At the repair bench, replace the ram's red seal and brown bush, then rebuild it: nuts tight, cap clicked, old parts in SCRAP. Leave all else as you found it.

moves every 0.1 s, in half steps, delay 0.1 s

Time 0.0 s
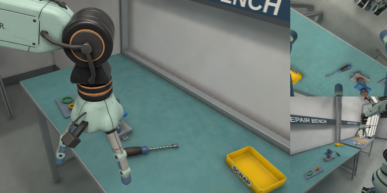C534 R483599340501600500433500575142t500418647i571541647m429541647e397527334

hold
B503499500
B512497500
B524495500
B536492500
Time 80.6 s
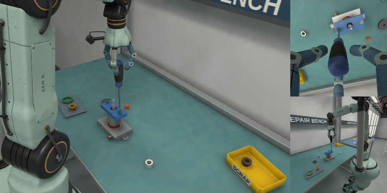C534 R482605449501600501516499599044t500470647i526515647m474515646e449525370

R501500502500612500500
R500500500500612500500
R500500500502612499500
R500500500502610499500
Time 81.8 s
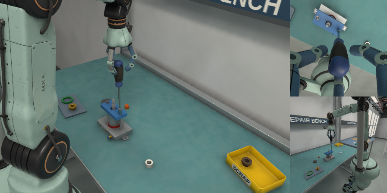C534 R482605449500600501561501421044t500470647i526515647m474515646e449525370

Rt500503500i498499500m501499501
Rt500506500i491495500m508495501
Rt500506500i495497500
Rt500506500i495497500m505497500
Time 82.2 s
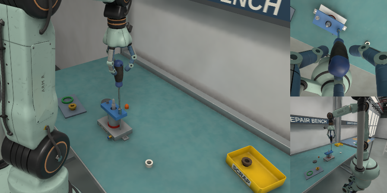C534 R482605449500600501561501421042t500472647i525515647m475514647e449525370

Rt500502499i498499499m503499498
Rt500508496i488494495m511494494
Rt500515493i479488489m520489489
Rt500520490i474485484m526485484
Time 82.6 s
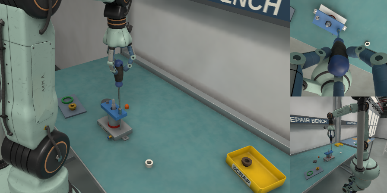C534 R482605449500600501561501421029t500478646i520511647m481511646e449525370

Rt500522488i472484481m528484481
R500498500500468500500i473484482m527485482
R500498500500422500500t500521489
R498498501500396500500t500522489i472484481m528484481
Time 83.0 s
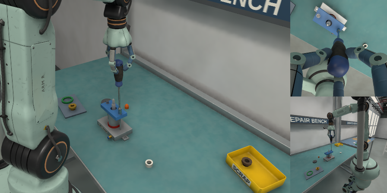C534 R482605449500600501574500432026t500479645i518511646m482510646e449525370

R498500501500388500500
R500500500500388500500i472483481
R500498500500390500500
R500498500500388500500
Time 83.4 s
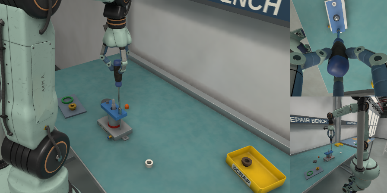C534 R482605449500600501600499509026t500479645i518511646m482510646e449525369

R500500500498390501500
R500500500498390501500
R501500502500388500500
R500500500500388500500
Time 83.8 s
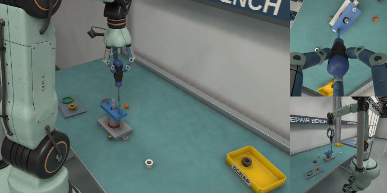C534 R482605449500600501561499579026t500479645i518511646m482510646e449525370

R500500500500390500500
R500500500500390500500
R500500500500388500500
R500500500500388500500
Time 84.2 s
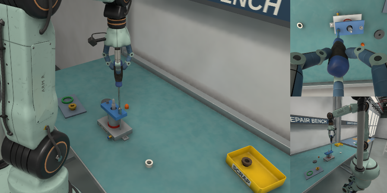C534 R482605449500600501493499600026t500479645i518511646m482510646e449525370

R500500500500390500500
R500500500499388498500
R500500500499388498500
R500500500500388500500
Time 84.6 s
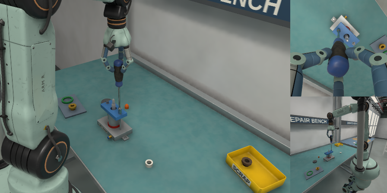C534 R482605449501600501415500553026t500479645i518511646m482510646e449525370

R500500500498388501500
R500500500500390500500
R500500500500388500500
R500500500500388500500
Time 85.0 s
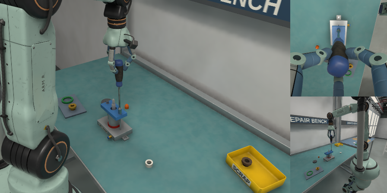C534 R482605449500600501404500473026t500479645i518511646m482510646e449525370

R500500500500390500500
R500500500500422500500
R500500500500466500500
hold
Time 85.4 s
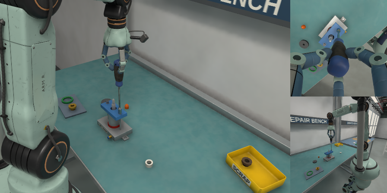C534 R482605449500600501440501420026t500479645i518511646m482510646e449525370

hold
Rt500514493i481488489m519489489
Rt500503499i495497498m505497498
Rt500499500i501501500m499501500
Rt500497500i503502500m497502500
Rt500494500i505503500m494504500
Rt500493500i506503500m494504500
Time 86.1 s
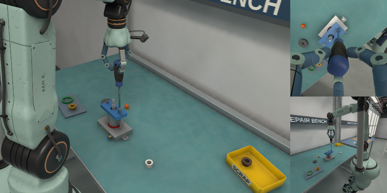C534 R482605449500600501441501420030t500477646i520512646m480511646e449525370

Rt500496500
hold
hold
hold
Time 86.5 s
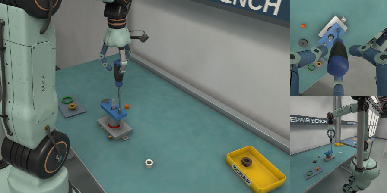C534 R482605449500600501441501420044t500471646i526515646m474515646e449525370

R500498500499512498500
R500498500499554498500t500499500
R500500500502594499500
R500500500502608499500
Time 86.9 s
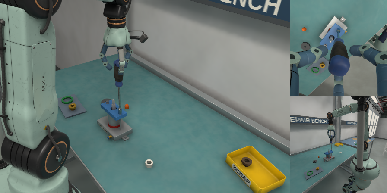C534 R482605449501600500427501431044t500470646i526515646m474515646e449525370

R500500500500612500500
R500500500500612500500
R500500500500610500500
R500500500500610500500
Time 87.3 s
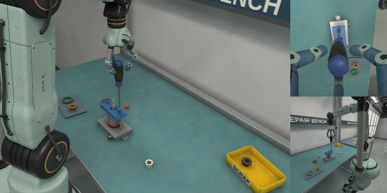C534 R482605449501600501400501507045t500470646i526515646m474515646e449525370

R500500500502612499500
R500500500502610499500
R500500500500612500500
R500500500500612500500
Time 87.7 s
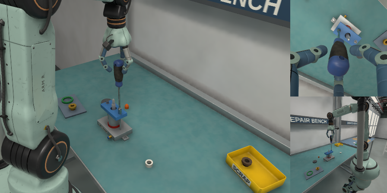C534 R482605449501600501437500578045t500470646i526515646m474515646e449525369

R500500500500612500500
R500500500502610499500
R500500500502612499500
R500500500502610499500
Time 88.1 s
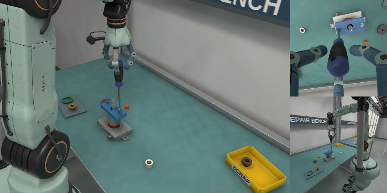C534 R482605449501600501516499599045t500470646i526515646m474515646e449525370

R500500500501610502500
R500500500501612502500
R500500500500612500500
R500500500502612499500
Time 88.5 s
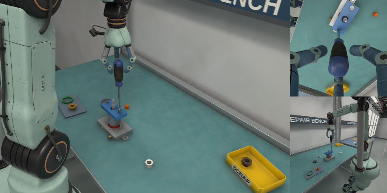C534 R482605449500600501577499564045t500470646i526515646m474515646e449525370

R500500500502612499500
R500500500500610500500
R500500500500610500500
R500500500500610500500
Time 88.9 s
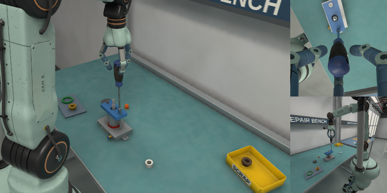C534 R482605449501600501599500485045t500470646i526515646m474515646e449525370

R500500500500598500500
R500500500500556500500
hold
hold
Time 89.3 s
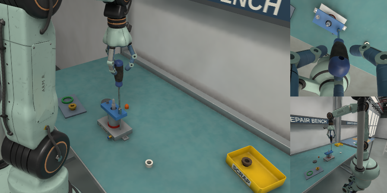C534 R482605449500600500562500421045t500470646i526515646m474515646e449525370

Rt500501500i499499500m501499500
Rt500510500i491495500m509495500
Rt500506501i495497500m505497500
Rt500507498i490494496m510494496
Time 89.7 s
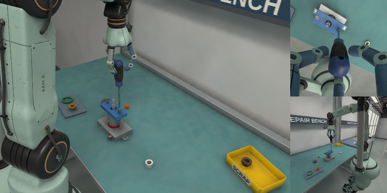C534 R482605449500600501561500421040t500472646i524514646m476514646e449525370

Rt500504500i496498500m504498500
Rt500507498i491495497m508495497
Rt500515494i482489491m517490491
Rt500521489i474485483m525486484
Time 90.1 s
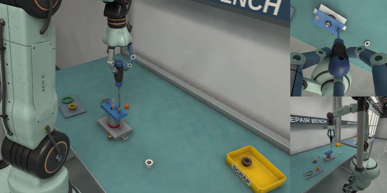C534 R482605449500600501561500421029t500478646i519511646m481511646e449525370

Rt500517492i479487488m520489489
Rt500516492i480487488
hold
R500498500500468500500
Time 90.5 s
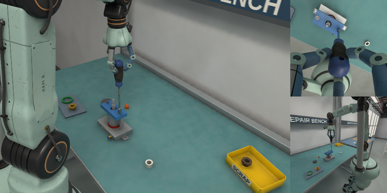C534 R482605449500600501561500421027t500479646i518511646m482510645e449525370

R500498500500422500500
R500500500500396500500t500518491i478485486m522488487
R500500500500390500500t500520489i475484483m525487484
R500500500500388500500t500523488i472482481m528485482
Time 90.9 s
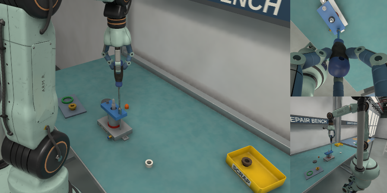C534 R482605449500600501594500467027t500479646i518511646m482510645e449525370

R500500500500388500500i472482480m528485481
R500498500498390501500
R500498500498390501500i472481480
R500500500500388500500
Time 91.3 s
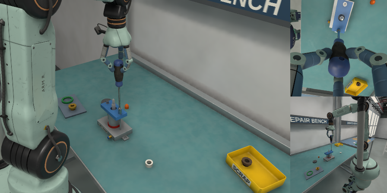C534 R482605449500600501588499548026t500479645i518511646m482510645e449525370

R500500500500390500500
R500500500500390500500
R500500500498388501500
R500500500498388501500
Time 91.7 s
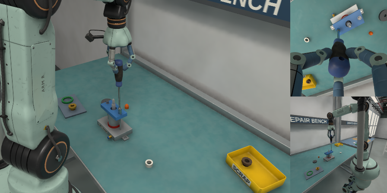C534 R482605449500600501534499594026t500479645i518511646m482510645e449525370

R500500500500388500500
R500500500500388500500
R500500500499390498500
R500500500499388498500
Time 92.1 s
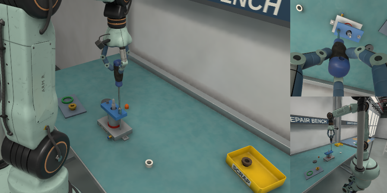C534 R482605449500600501453499588026t500479645i518511646m482510645e449525370

R500500500500390500500
R500500500498388501500
R500500500500388500500
R500500500500390500500
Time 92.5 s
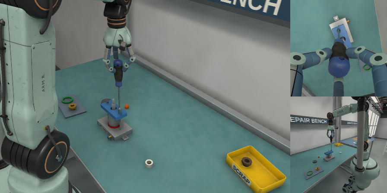C534 R482605449500600500401500514026t500479645i518511646m483510645e449525370

R500500500500388500500
R500500500500388500500i473480480m528486482
R500500500500390500500
R500500500500422500500
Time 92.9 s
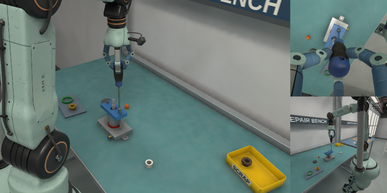C534 R482605449500600501422501437026t500479645i519511646m483510645e449525370

R500500500500466500500
Ri473481481m526486483
Rt500516492i480485487m520490489
R500500500500500500500t500514494i482486490m517492491
Rt500507497i491494496m508496496
